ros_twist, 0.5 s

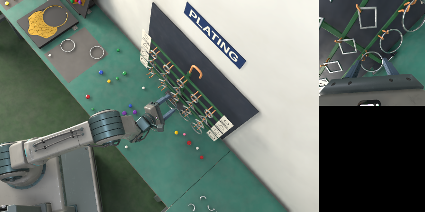R 229 -625 81, 48 -84 -24, -70 -20 -69, 67. Base. Camera -181 -359 1485, 28 -15 -95, -21 -97 9

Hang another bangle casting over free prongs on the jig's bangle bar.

twist: {linear: {x: 0.001, y: -0.001, z: -0.008}, angular: {x: -0.01, y: 0.00, z: 0.00}}
gripper: {position: 0.081}
cmd_vel: {linear: {x: 0.000, y: 0.000}, angular: {z: 0.000}}
